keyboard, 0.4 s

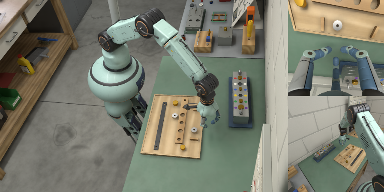R 104 1184 897, 0 100 0, 55 0 84, 28, tips 0 -22 147, 19 11 147, -19 11 146. Base. Camera 1270, -12 72 68, 99 16 0

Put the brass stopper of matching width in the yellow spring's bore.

> a75 f18 s50 q9 x1
